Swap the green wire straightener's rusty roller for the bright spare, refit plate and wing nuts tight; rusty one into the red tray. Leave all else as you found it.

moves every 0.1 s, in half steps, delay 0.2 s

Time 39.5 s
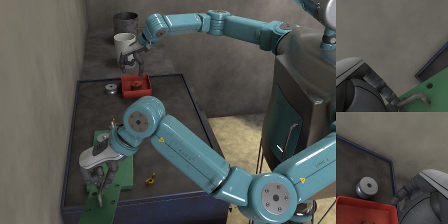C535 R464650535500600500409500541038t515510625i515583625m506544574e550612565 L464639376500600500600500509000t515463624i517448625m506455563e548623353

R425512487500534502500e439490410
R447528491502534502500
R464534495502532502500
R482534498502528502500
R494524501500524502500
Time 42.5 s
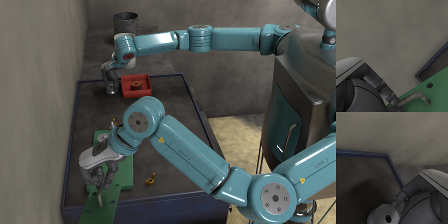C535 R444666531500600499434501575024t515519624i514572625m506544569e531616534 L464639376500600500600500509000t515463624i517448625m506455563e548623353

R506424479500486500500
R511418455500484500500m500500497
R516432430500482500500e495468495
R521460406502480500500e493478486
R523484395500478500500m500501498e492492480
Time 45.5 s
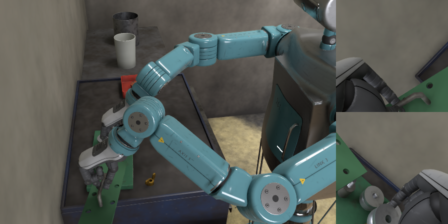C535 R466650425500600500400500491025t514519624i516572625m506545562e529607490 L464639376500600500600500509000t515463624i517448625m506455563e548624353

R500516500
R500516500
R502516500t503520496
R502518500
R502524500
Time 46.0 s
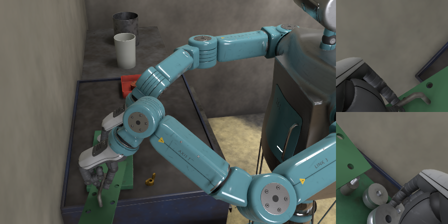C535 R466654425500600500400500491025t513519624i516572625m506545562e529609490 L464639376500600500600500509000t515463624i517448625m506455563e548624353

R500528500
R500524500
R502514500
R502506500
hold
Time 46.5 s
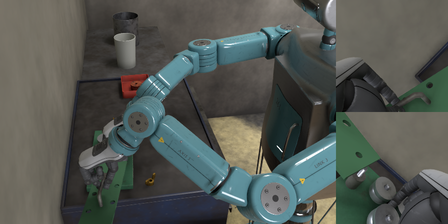C535 R466661425500600500400500491025t514519624i516572625m506545562e529613490 L464639376500600500600500509000t515463624i517448625m506455563e548624353

hold
R502504500t502510498i500490498
Rt501500500i500499500
Rt500499500i500501500
R500502500t500499500i501502500
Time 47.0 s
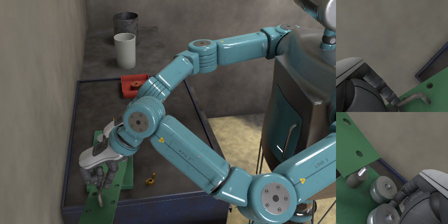C535 R466661425500600500400500491025t514518624i516573625m506545562e529613490 L464639376500600500600500509000t515463624i517448625m506455563e548624353

Rt500498500i501502500
Rt500498500i501503500
Rt500494500i500508500m500499504
Rt500496500i499510500m500498507
Rt501498500i499510500m500499508
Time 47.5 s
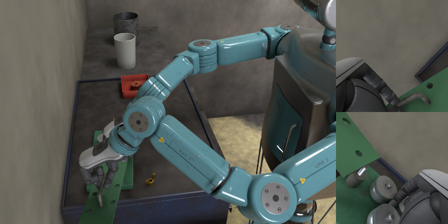C535 R466661425500600500400500492029t514515624i516574625m506545562e529613490 L464639376500600500600500509000t515463624i517448625m506455563e548624353

Ri500508500m500500507
Ri500507500m500500505
hold
R502500498m500500502
R504498499
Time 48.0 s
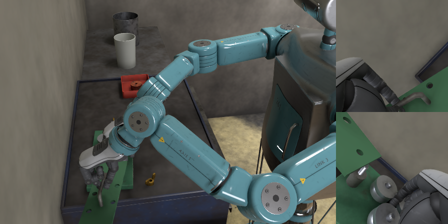C535 R466661425500600500400500492035t515512624i515581625m506543573e529613490 L464639376500600500600500509000t515463624i517448625m506455563e548624353

R504494499
R502486498
R500472500i501503500
R500462500
R499452506500496500500i501500500 L501494506500498500500
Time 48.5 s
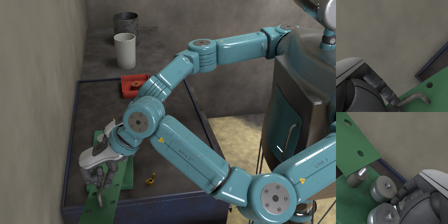C535 R466660425500600500400500492037t515512624i515585625m506543574e529613490 L464639376500600500600500509000t515463624i517448625m506455563e548624353

R499442516500490500500i500496500e495466525 L500494518
R498442540500484500500 L499494536502496500500
R496452569500480500500 L495494554502496500500
R494464591500478500500i500498500 L493496574502494500500
R491476604500474500500 L491496592502494500500
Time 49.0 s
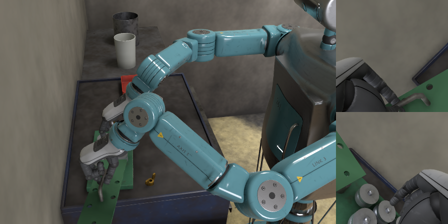C535 R466647430500600500401500483036t515512624i515583625m506543574e528606496 L463639380500600500599500511000t515463624i517448625m506455563e547623355

R492482609500472498500 L491496604502494500500
R492484611500472498500e513500605 L492494609504494501500
R491484606500472500500e518498593 L493494607504494501500
R492486600500472500500 L492496598502494500500
R495488587500472498500 L492496588502494500500
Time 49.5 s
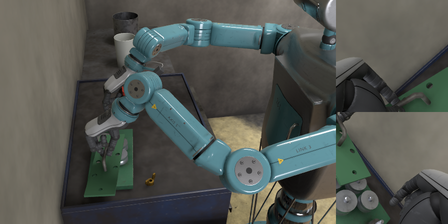C535 R464641458500600500408500460035t515512624i515581625m506543574e528606523 L461639406500600503599500516000t515463624i517448625m506455563e541623370

R496490571500474498500 L494498578504494501500
R496492552500476500500 L495502564504494501500
R496494538500480500500 L496506550502494500500
R500496522500486500500 L497510534
L500512518502498500500
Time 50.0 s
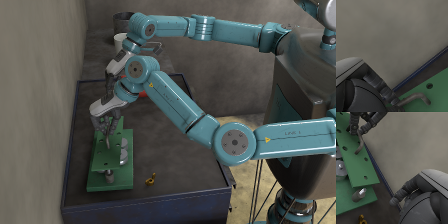C535 R462638477500600500420500440035t515512624i515581625m506543574e532607539 L459641427500600505598499522000t515463624i517448625m506455563e538619387

L501510506
R500498498
hold
hold
hold
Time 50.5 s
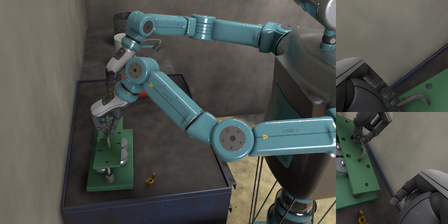C535 R462638478500600500423500437035t515512624i515581625m506543574e533607540 L458644430499600506597499523000t515463624i517448625m506455563e538620391

L503494496504500501500
L503494495506498501500
L503494495508498500500
L503494496508498500500
L502494498506500501500
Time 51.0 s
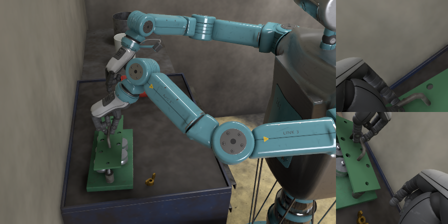C535 R462638478500600500423500437035t515512624i515581625m506543574e533607540 L459643430499600509597499524000t515463624i517448625m506455563e538621390

hold
hold
hold
L502498500504500499500i502510496
L502500500508500500500
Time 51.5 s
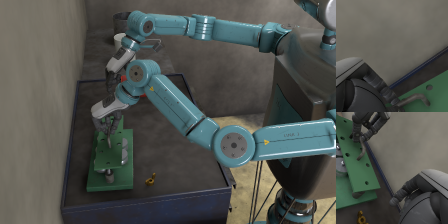C535 R462638478500600500423500437035t515512624i515581625m506543574e533607540 L459643430499599512597499524000t515463624i517448625m506455563e538622389

L500506500508500502500
L500508500
L500510500
L502510500
L502508498
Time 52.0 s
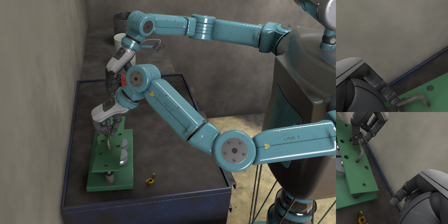C535 R462638478500600500423500437035t515512624i515581625m506543574e533607540 L459645430498599516597498524000t515462624i517448625m506455563e539624387

hold
hold
L500500500
L500496500
L500496500500496500500
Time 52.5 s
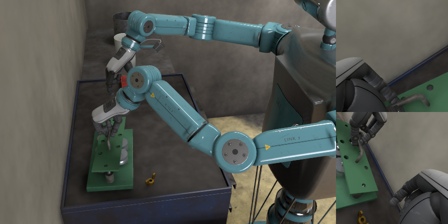C535 R462638479500600500423500437035t515512624i515581625m506543574e533607540 L459646430498599516597498524000t515462624i517449625m506455563e539625387

L500498498500492500500
L500500498500492500500t502488496i501510496
L500500498500492500500
Le498494498
hold
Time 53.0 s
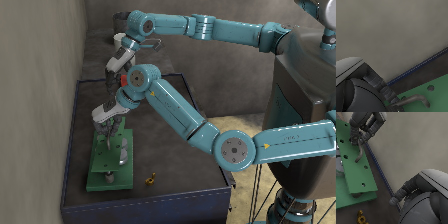C535 R462638479500600500423500437035t515512624i515581625m506543574e533607540 L459646430497599516596498528000t515462624i517448625m506455563e539625388

hold
hold
L500498500500496500500
L500496500500492500500
L500496500500492500500
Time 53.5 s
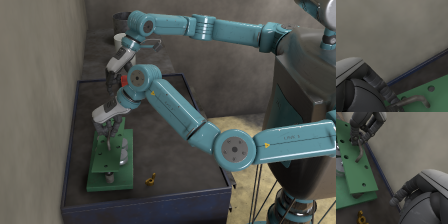C535 R462638478500600500423500437035t515512624i515581625m506543574e533607540 L459646430497599516595498530000t515462624i517448625m506455563e539624387

L500494500500492500500
L502494500t504488496
hold
hold
hold
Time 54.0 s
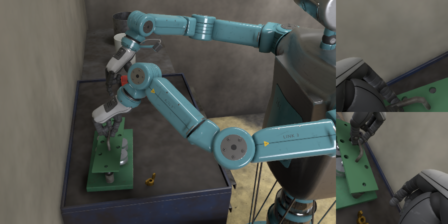C535 R462638478500600500423500437035t515512624i515581625m506543574e533607540 L459646429496599516593498536000t514462624i517448625m506455563e539624389

L500494502500496500500
L502492502500494500500
L502490502500494500500
L502490500500494500500
hold
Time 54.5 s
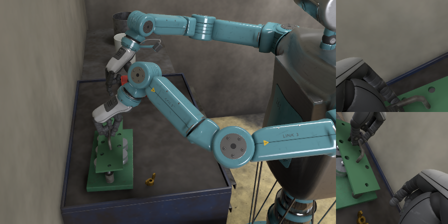C535 R462638478500600500423500437035t515512624i515581625m506543574e533607540 L459646430496599516592497538000t515462624i517448625m506455563e539623389

hold
L500494500500508500500
L500492498502518500500
L498492498504524501500
L498494498504522501500
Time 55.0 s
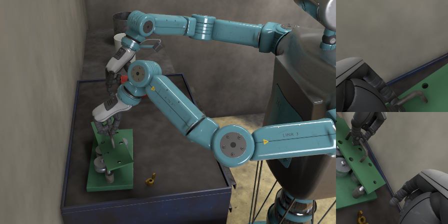C535 R462638479500600500423500437035t515512624i515581625m506543574e533607540 L459645430497599516593497536000t517462624i517448625m506455563e538623390

L500494500502514502500
hold
hold
hold
L502494498502504498500
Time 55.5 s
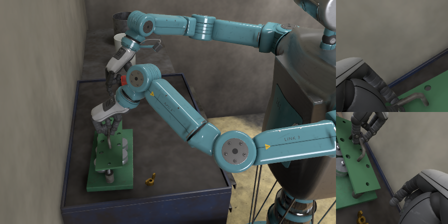C535 R462638478500600500423500437035t515512624i515581625m506543574e533607540 L459644430498598518597498524000t516462624i517448625m506455563e539624386

L502494498506506499500
L502500498
L500506500
L500508500
L502508500
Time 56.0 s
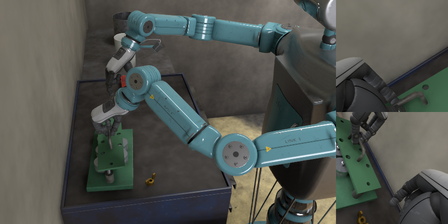C535 R462638478500600500423500437035t515512624i515581625m506543574e533607540 L459645430499598520598497522000t516462624i517448625m506455563e539625385

hold
hold
hold
L498498498
L498494498
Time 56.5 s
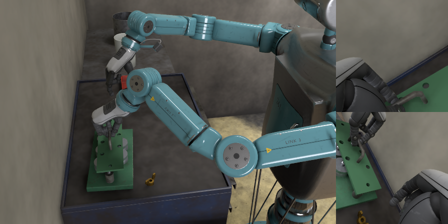C535 R462638478500600500423500437035t515512624i515581625m506543574e533607540 L459646430498598521598497521000t516461624i517448625m506455563e539626385

L500494500500504500500t501489496
L500496500500506500500
L500498500500506500500
L500498500500506500500
hold
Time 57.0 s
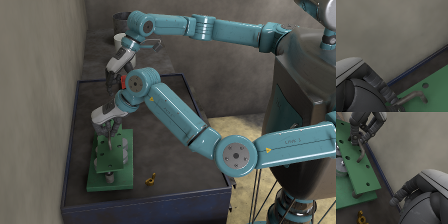C535 R462638478500600500423500437035t515512624i515581625m506543574e533607540 L459646429499598520598497519000t516461624i517448625m506455563e539626385

hold
L500496500500502502500
L500494500500504502500
L502492500500506500500
L502490500500506500500
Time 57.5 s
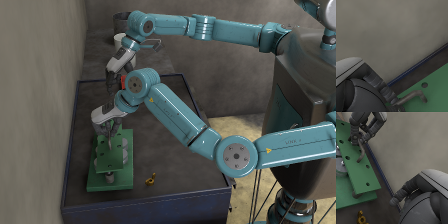C535 R462638478500600500423500437035t515512624i515581625m506543574e533607540 L459646429499598520599497516000t516461624i517448625m506455563e539626385

hold
L500492500502502500500
hold
Lt500489496i502512496
hold
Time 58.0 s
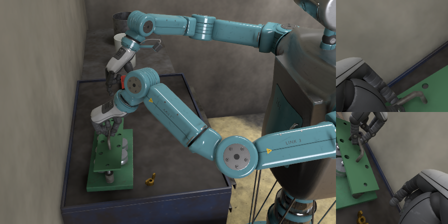C535 R462638478500600500423500437035t515512624i515581625m506543574e533607540 L459645430500598521599497513000t516461624i517448625m506455563e539626384

L502496500
hold
L502500500
L500504500
L500504500
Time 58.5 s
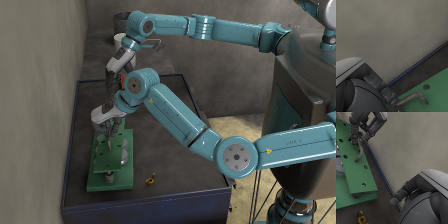C535 R462638478500600500423500437035t515512624i515581625m506543574e533607540 L459646430500598521599497512000t515462624i516448626m506455563e539626384

hold
hold
R510506492
R522512482
R539520471
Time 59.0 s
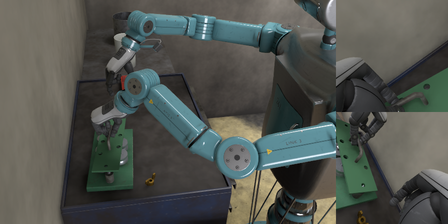C535 R462638478500600500423500437035t515512624i515581625m506543574e533607540 L459646430500598521599497512000t515462624i517448625m506455563e539626384

R551528459
R559534453e504510509
R556534454
R538538465
R517542477
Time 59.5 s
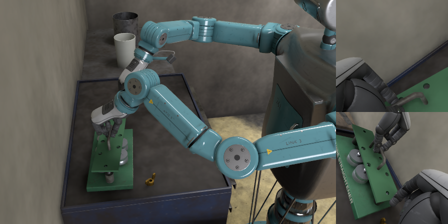C535 R474644469500600500423500437035t515512624i515581625m506543574e534610542 L459646430500598521599497512000t515461624i517449625m506455563e539626384

R501534486
R491520494
R488508498 L500498500
R488502500 L500496500
R490500498 L500492500
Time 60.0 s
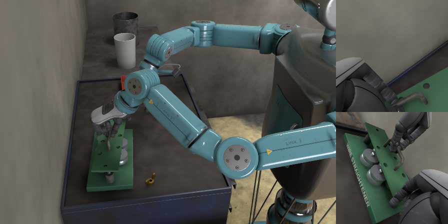C535 R476652464500600500423500437035t515512624i515581625m506543574e534614541 L459646430500598521599497512000t515461624i517449625m506455563e539626384

R490500498
R492498498 L500492502
R494498501i499502500 L500490502
hold
Ri500501500
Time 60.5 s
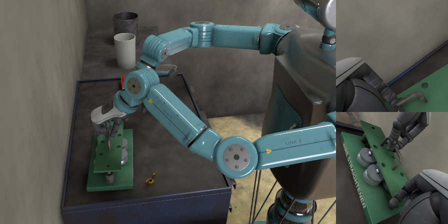C535 R474652464500600500423500437035t515512624i515580625m506543574e533614539 L459646430501598521599497513000t515462624i517448626m506455563e539626384

hold
hold
L500496500
L500498500
L500500500
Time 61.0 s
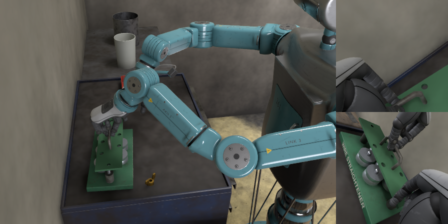C535 R474652464500600500423500437035t515512624i515581625m506543574e533614539 L459645430500598521599497513000t515462624i517448626m506455563e539625384

L500502500
L500502500
Ri499502500 L500502500
Ri500501500
hold
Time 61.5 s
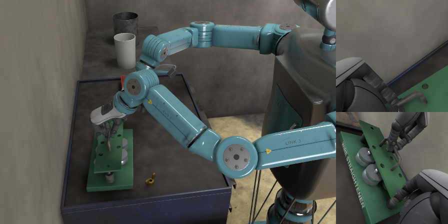C535 R474652464500600500423500437035t515512624i515581625m506543574e533614539 L459647430500598521599497513000t515462624i517448626m506455563e539626384

Ri500499500
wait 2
L502496500
L504498501
L502500500
L502502500
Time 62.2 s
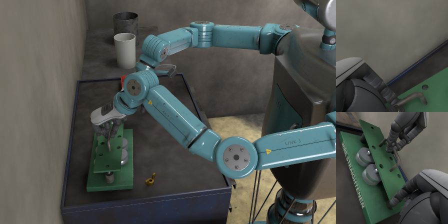C535 R474652464500600500423500437035t515512624i515581625m506543574e533614539 L459647430500598521599497512000t515462624i517448626m506455563e539626385

L502504500
L502506500
L500508498
L500506500
L500504500
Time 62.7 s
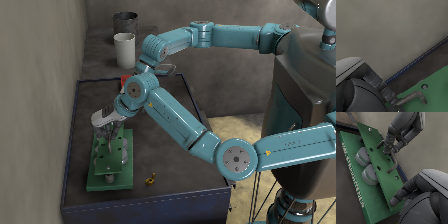C535 R474652464500600500423500437035t515512624i515581625m506543574e533614539 L459649430500598521599497512000t515462624i517448626m506455563e540628384

L502502500
hold
hold
hold
L500500500t500494498i501506498
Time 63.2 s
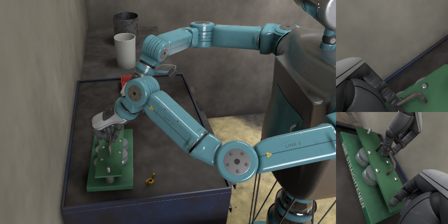C535 R474652464500600500423500437035t515512624i515581625m506543574e533614539 L459651430500598521599497512000t515462624i517448625m506455563e540629384

Lt500501500i500500501
Li500499500
Lt500501500i500499500
L502502500t500501500i500498500
Lt500501500i499496500
Lt500508499i498485499m500501504
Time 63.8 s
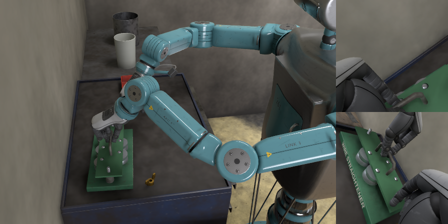C535 R474652464500600500423500437035t515512624i515581625m506543574e533614539 L459651430500598521599497512000t515465624i517448626m506455563e540629384

Lt500512500i498478499m500501506
Lt500508500i498483499m500501504
Lt500502500i500496499m500501507
Lt500498500i500504500
Lm500500505
